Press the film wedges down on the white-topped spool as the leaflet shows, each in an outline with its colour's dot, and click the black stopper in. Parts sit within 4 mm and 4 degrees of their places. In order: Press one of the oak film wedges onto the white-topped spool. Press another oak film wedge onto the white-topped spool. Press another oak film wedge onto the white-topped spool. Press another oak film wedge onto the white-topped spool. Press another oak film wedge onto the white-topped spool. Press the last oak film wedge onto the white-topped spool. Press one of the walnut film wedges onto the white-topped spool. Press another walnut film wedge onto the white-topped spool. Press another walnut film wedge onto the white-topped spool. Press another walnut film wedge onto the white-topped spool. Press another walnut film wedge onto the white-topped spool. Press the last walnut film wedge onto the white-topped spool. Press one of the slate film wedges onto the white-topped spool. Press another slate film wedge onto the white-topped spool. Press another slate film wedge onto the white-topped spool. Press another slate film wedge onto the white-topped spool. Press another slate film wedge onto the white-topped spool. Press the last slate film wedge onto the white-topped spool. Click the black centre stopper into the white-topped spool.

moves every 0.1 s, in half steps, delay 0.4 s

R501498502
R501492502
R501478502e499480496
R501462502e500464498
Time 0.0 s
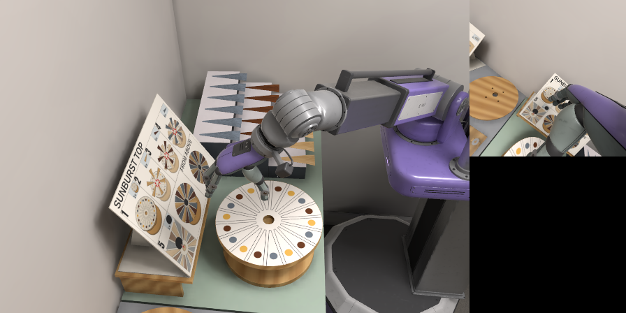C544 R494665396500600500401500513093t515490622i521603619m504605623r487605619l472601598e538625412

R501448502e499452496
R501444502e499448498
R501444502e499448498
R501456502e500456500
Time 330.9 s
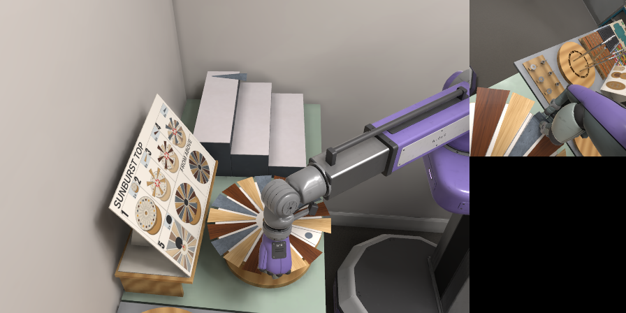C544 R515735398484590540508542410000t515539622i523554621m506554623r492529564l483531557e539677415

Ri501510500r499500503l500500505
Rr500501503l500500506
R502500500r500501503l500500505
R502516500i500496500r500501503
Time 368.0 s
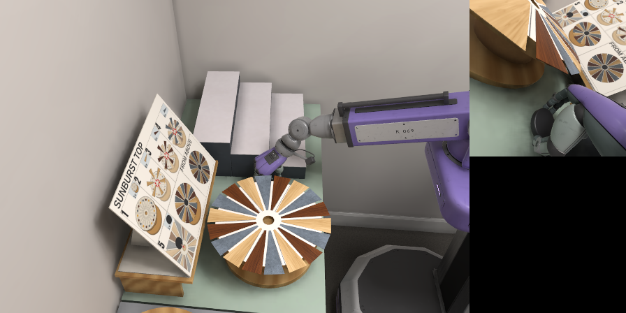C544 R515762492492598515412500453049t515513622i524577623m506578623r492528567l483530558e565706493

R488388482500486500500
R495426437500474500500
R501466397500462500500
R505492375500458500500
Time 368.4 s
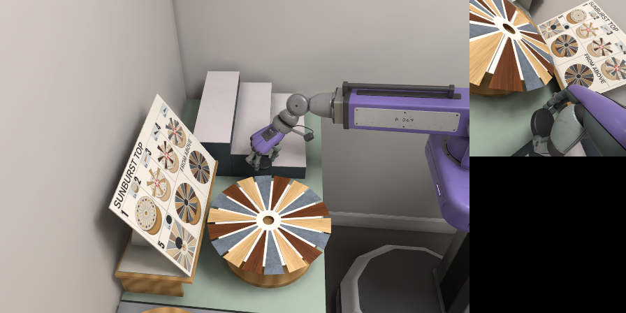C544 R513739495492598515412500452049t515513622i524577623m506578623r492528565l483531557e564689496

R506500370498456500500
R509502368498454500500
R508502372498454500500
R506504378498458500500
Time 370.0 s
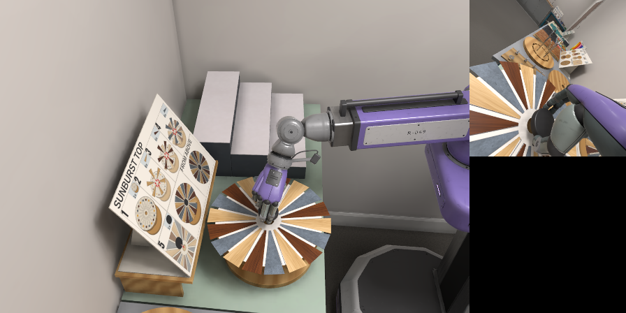C544 R514730436484599506466500406049t515513622i524576623m506578623r492529564l483531557e553679461

R500514500
R500510502
R501508502
R502506500
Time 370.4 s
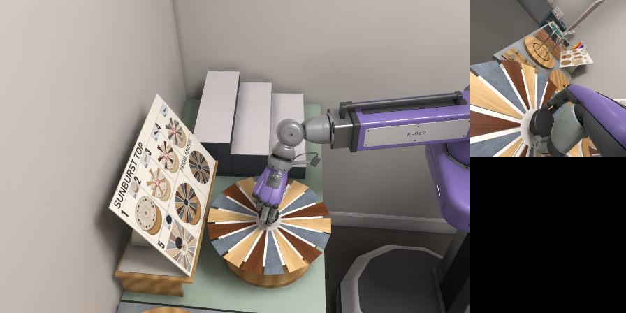C544 R514732435484599506466500406049t515513622i524576623m506578623r492529564l483531557e553680461

R502506500
R502508500
R501508502
hold
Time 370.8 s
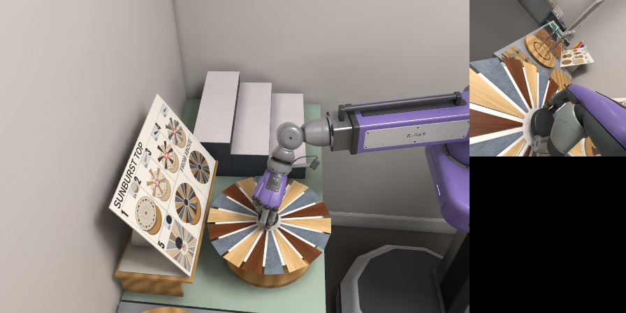C544 R514734435484599506466500406049t515513622i524576623m506578623r492529564l483531557e553682461

hold
R500500502
R500496502
R500496502
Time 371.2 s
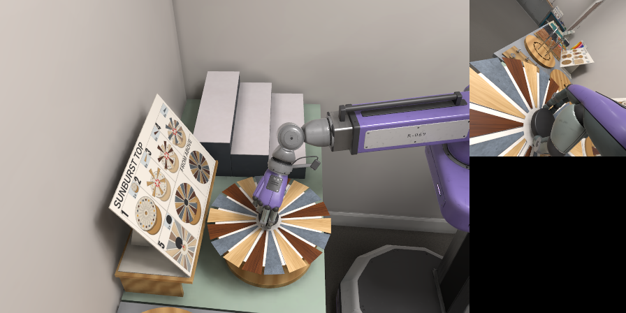C544 R514734435483598505466499406049t515513622i524576623m506577623r492529564l483531557e553683461

R501498502
R501502502
R501506502
R500506502
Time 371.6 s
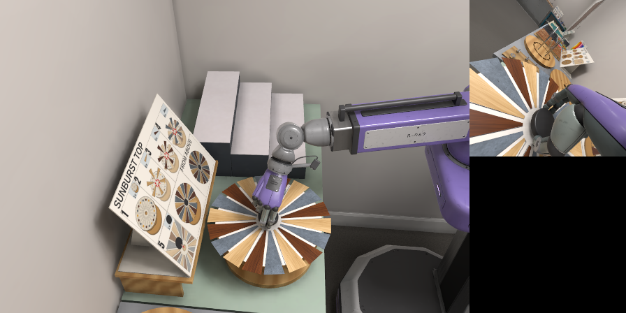C544 R514734435484599506466500406049t515513622i524576623m506578623r492529564l483531557e553682461

R500506500
R500504500
hold
hold
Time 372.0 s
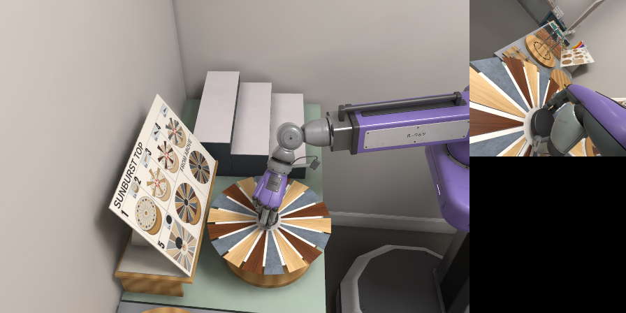C544 R514735435484599506466500406049t515513622i524576623m506577623r492529564l483531557e553683461

R500502500
R500504500t501515497i499490499m500492498
Rt500505500i500497500m500497500
Rt500499500i500501500m500501500r500500499
Rr500501500
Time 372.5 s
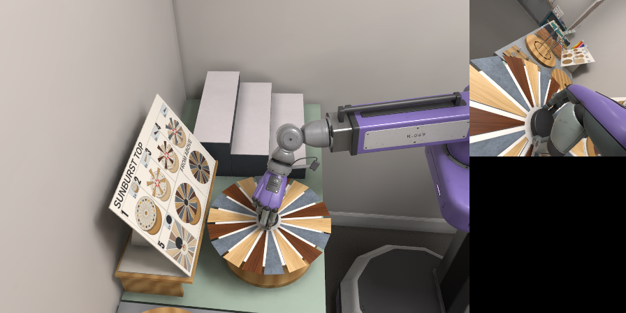C544 R514735435484599506466500406049t515513622i524576623m506577623r492529564l483531557e553683461

Ri500501500m500501500r499500500
Rt500500499i500501500m500501500r500499500
Rt500498500i500503500m500503500r500500499
Rt500495500i500507500m500506500r500500503l500500504
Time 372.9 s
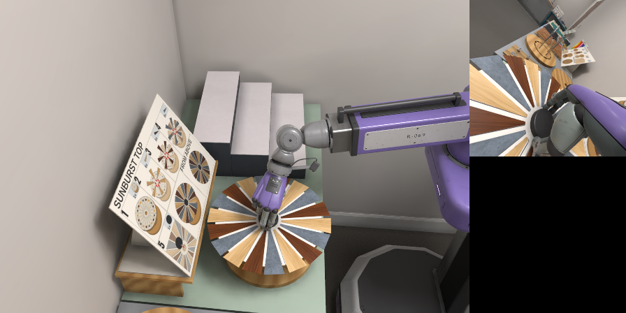C544 R514736435484599506466500406052t515511623i524577623m506578623r493529564l483531557e553684461

Rt500496500r499501506
Rt500499499l500500509
R501496502t500503500l500500505
R500488506496500491500r500501503l500500506
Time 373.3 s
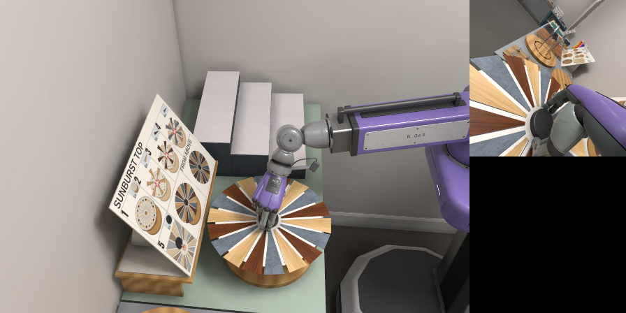C544 R514736435484599506466500406056t515509622i524580623m507581623r493529565l483531557e553684461

R498478508494500482500i499500500r500501503
R496478509491500477500t500501500r500501503l500500504
R498484508491500479500r499501503l500501502
R499492506495500486500r500501503l500501502
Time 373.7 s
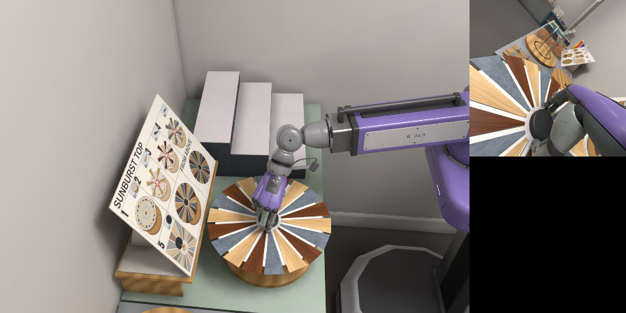C544 R514736435484599506466500406062t515508622i524585623m507585623r492530572l482531564e553684461

Rr500500502l500501502
R501498502l500501502
Rt500502500i500498500m500498500
Rt500506500i500495500m500495500
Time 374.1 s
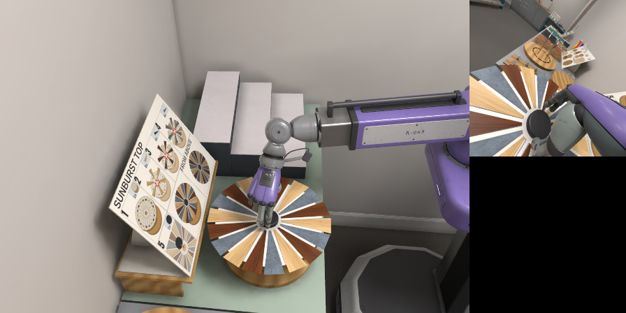C544 R514732436498600500466500406060t515510622i523585623m507585623r491531577l482531568e546681464

Rt500509500i500492500m500491500
Rt500511500i500490500m500490500
Ri500489500m500489500
Rt500505500i500495500m500494500
Rt500504500i500495500m500495500
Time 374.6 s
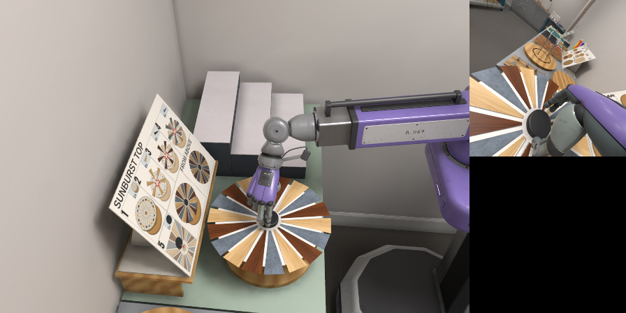C544 R514732437500600500466500406056t515512622i523583623m506583623r492531578l482532570e545681464

Rt500502500i500496500m500497500
Rt499504500
Rt500504498i500497499m500497499r500500499
Rt500510497i500495499m500495498r500499497l501500498
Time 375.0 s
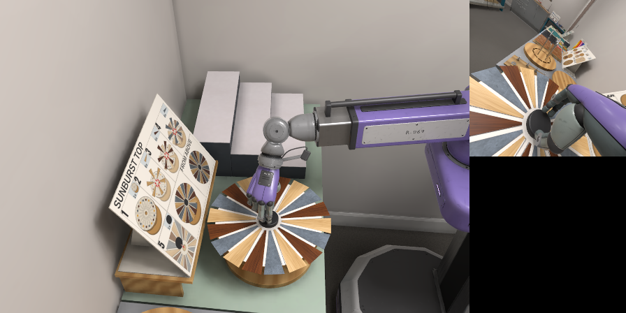C544 R514732437500600500466500406033t515522622i523571623m506570623r492531578l482532570e545681464

R501502502t500502500i500501500m500501500r500500499l500500501
R501506502m500502501
R502510500
R502512500
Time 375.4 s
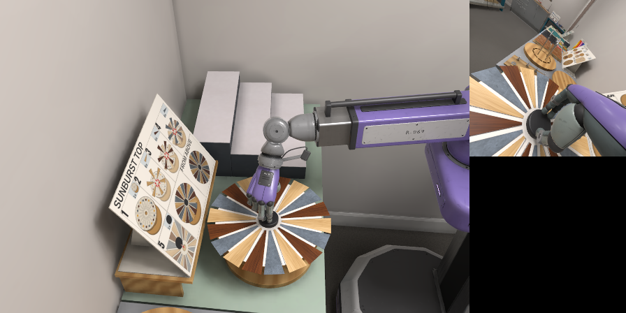C544 R514732437500600500466500406025t515526622i523566623m506567623r492531578l482532570e545681464

R502514500
R502520500t500499500
R501524502
R501528502499500498500
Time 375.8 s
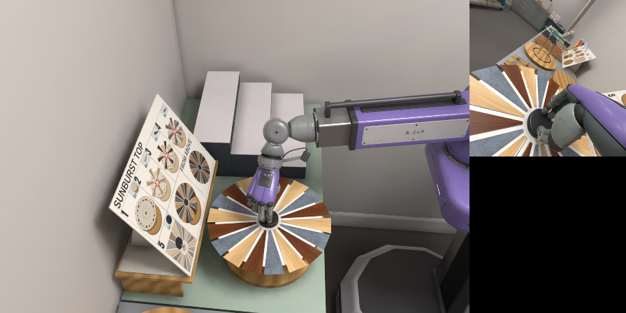C544 R514733437499600500466500406023t515529622i523567623m506567623r492531578l482532570e545682464

R501530502t501502500i500499500m500499500l501500500
R500532500t501508498i500496499m500496499r500499497l501500498
R500532500t502515496i499492498m500492498r500499496l502499496
Rt502517496i499491498m500491498r500499496
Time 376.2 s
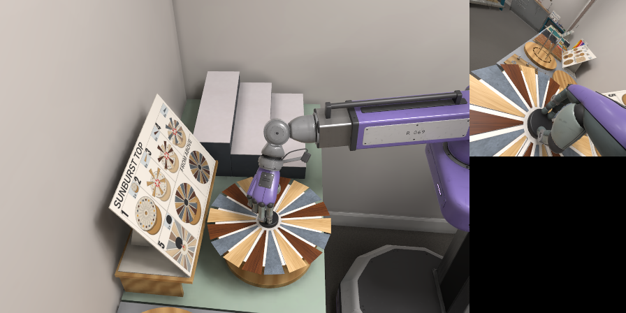C544 R514734437499600500466500406024t515528621i523567623m506566622r492531578l481532570e545682464

Rr500499496l502500496
Rt501507498m500498499r500499496l502500496
Rt499485505i501503501m500509503r499501503l499502504
R502522509t499482505i502507501m500511503r499501503l499502505
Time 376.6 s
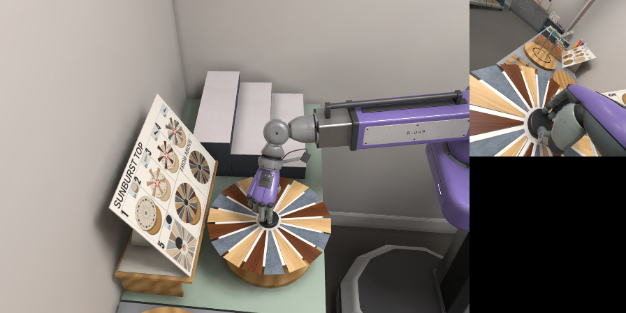C544 R514734436500600499466499406017t515533619i523567622m506562621r492530575l482531567e544683464

R502508507t499485504i502508502m500510503r500501503
R501498504t499486503m500509502r500501502
R502492500t498485503i501508501m500511502
R502492500t498487503i500503500r500500501l500500501
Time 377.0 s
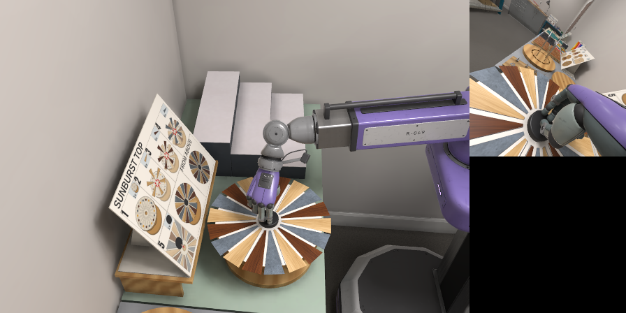C544 R514734436500600497466497406009t516539619i523564622m506561621r491530575l482532566e544684465

Rt499491501i499502499
R501496502t500495500i499504499m500504500l500500501
Rt501495499i500507499m500506499l500500501
Rt501493500i500510500m500509500
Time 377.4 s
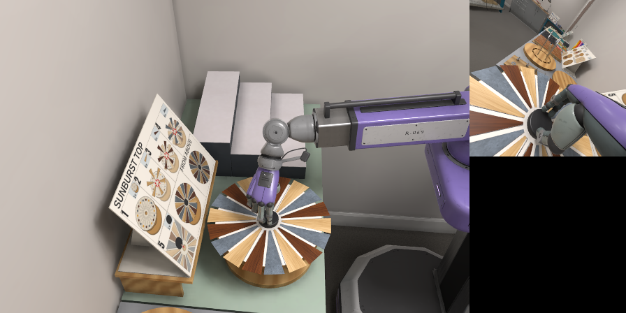C544 R514733437500600499466499406035t515523622i525573624m506572623r491532578l482533569e545682465

Rt501492500i500509500m500509500
hold
hold
hold
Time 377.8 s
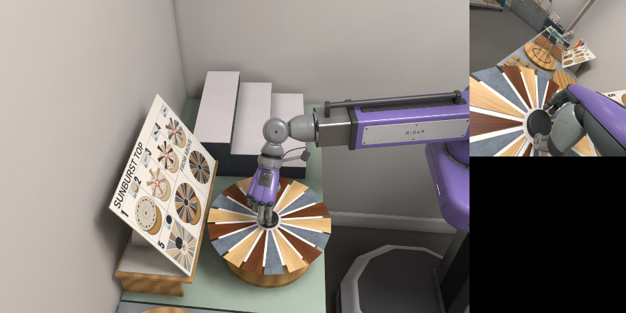C544 R514733437500600500466500406048t515516622i524579623m506579623r491531578l482533570e545681464

hold
R501502502
R501510502
R502516500
R502518500
R502512500
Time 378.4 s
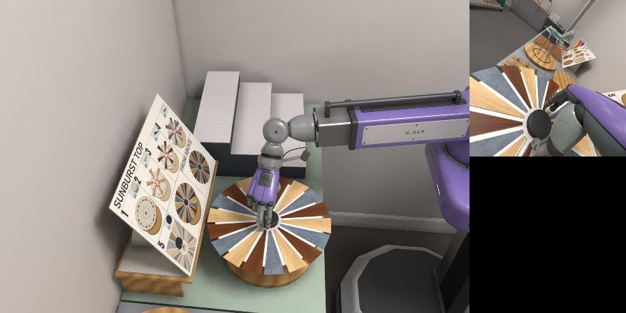C544 R514733437500600500466500406063t515509622i524586623m506586623r491531578l482533570e545681464

R501506502
hold
hold
Rt500504500i500495500m500496500
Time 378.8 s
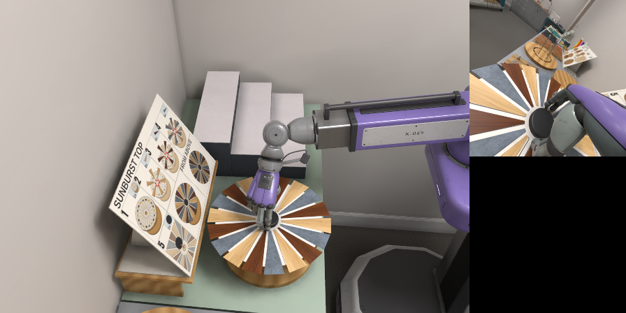C544 R514736437500600500466500406063t515509622i524586623m506586623r491531578l482533570e545684464

Rt500506500i500494500m500495500
Ri500494500m500495500
Ri500498500m500495500
Ri500499500m500499500
hold
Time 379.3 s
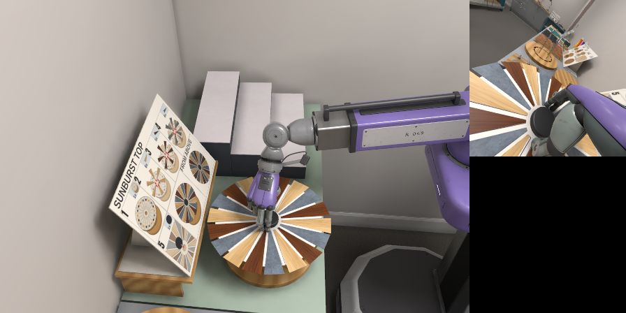C544 R514737437500600500466500406061t515509622i524585623m506586623r491531578l482533570e545684464

Rt500503500
Rt500504500
hold
Rt500500499
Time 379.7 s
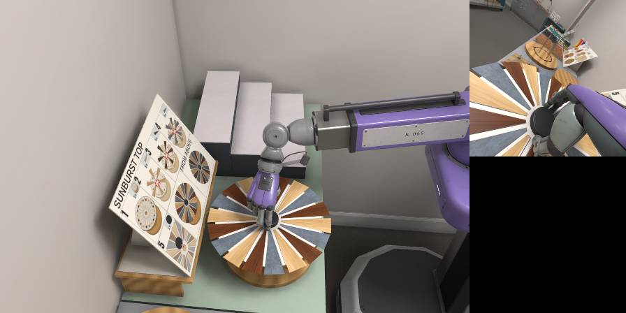C544 R514737437500600500466500406053t515514622i524582623m506582623r491531578l482533570e545684464

Rt500505499i500496500m500496499r500500498l501500500
Rt500507499i499495500m500495499r500499496l501499496
R501496502l502499496
R501494502t500507499r500499496l502499496
R501492502r500499496l501499496
R502490500r500499496l501499496
R502488500r500499496l501500496
Rr500499496
Ri500496500m500496500r500499496l500500498
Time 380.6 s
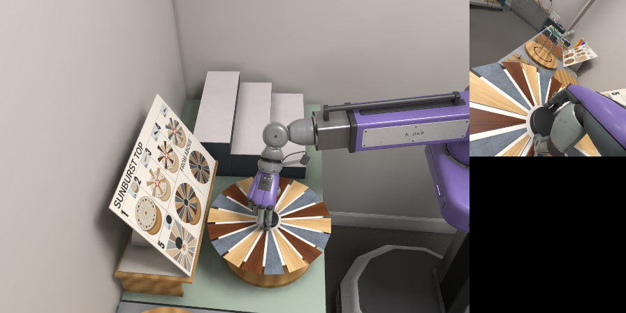C544 R514737437500600500466500406051t515515622i524581623m506581623r492530575l483531566e545684464

Rt500505500i500496500m500497500r500499496
hold
Ri500496500r500500497
Rt500506499i500496500m500497500
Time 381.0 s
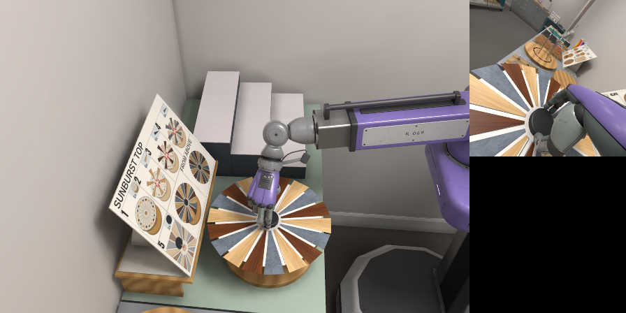C544 R514735436500600500466500406046t515518622i523579623m506579622r492529570l484531561e545683464

R501498502t500505499
R501490502t500501500i500499500m500499500r499500500
R501476502t500499500i500501500m500501500r500500501
R502454500i500502500
R504434501t500494500i500505500m500505500r500501503l500500502
R513424499t500491500i500508500m500508500l499501508
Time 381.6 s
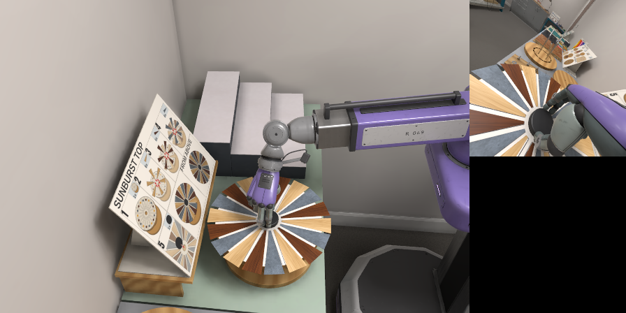C544 R514735437500600500466500406043t515519622i524577623m506578623r492528567l483531559e545683464

R523422500t500490500i500509500m500509500r500501503
R530426497m500506500r500501503l500501504
R532432498r500501503l500501502
R527448499r499501503l500501502
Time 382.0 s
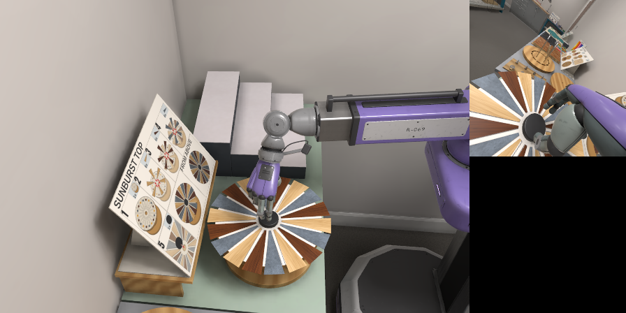C544 R514725436500600500466500406050t515516622i524580623m506581623r492529570l483530560e545676464

R518466501r499501503l500501502
R510484501r500501503l500501502
R504492501l500501502
Rl501500503
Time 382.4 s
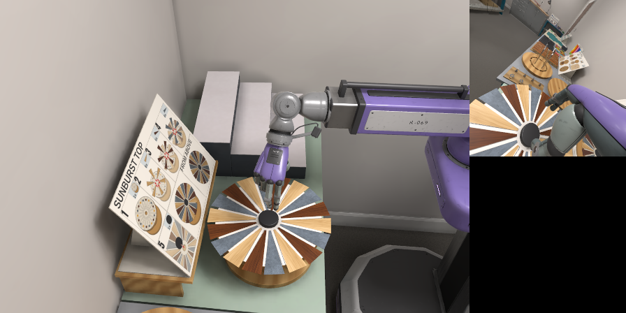C544 R520711436500600500466500406066t515508622i524588623m506588623r492530574l482532566e550664464

hold
hold
hold
hold
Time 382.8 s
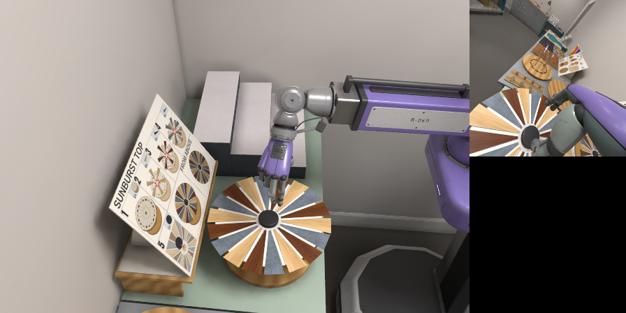C544 R521708436500600500466500406066t515508622i524588623m506588623r492531577l482533569e552661464

hold
hold
hold
hold
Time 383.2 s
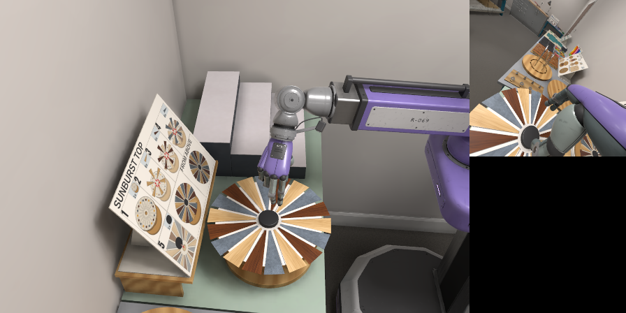C544 R521708436500600500466500406066t515508622i524588623m506588623r492532578l482532570e552661464

hold
hold
hold
hold
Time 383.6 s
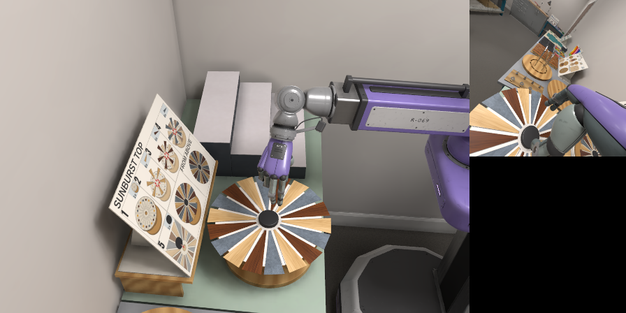C544 R521708436500600500466500406066t515508622i524588623m506588623r492532578l482532570e552661464

done
